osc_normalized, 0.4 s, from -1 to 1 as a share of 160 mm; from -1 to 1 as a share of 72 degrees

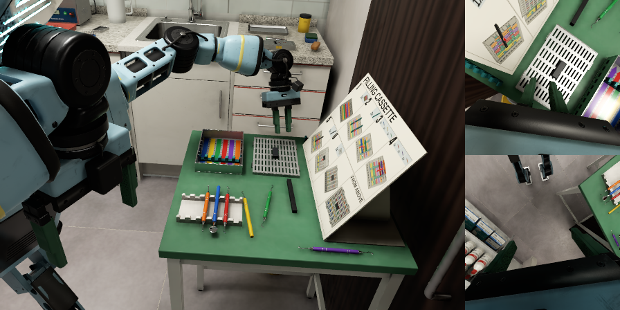R 365 9 294, 0 0 -100, 0 100 0, 110. L 355 749 72, 30 -26 -92, -70 -72 -2, 26. Base. Camera 660 -203 629, -37 74 -56, 88 48 5

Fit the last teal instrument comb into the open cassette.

[0.000, 0.000, 0.000, 0.000, 0.000, 0.000, -1.00, 0.123, 0.227, -0.033, -0.020, -0.039, 0.376, 0.52, 0.000, 0.000, 0.000]
